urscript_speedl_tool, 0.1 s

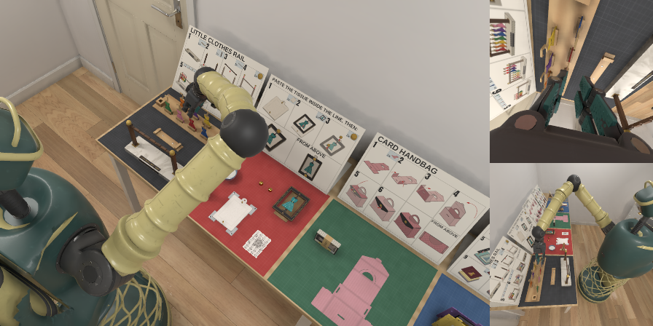R -163 1152 1052, -31 92 25, -63 0 -77, 25. Base. Camera 1310, 3 82 57, 100 -4 0

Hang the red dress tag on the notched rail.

speedl(in_tool([0.031, -0.020, 0.039, 0.00, 0.00, 0.00]), a=5)
rq_move(199)
set_base([0.000, 0.000, 0.00])
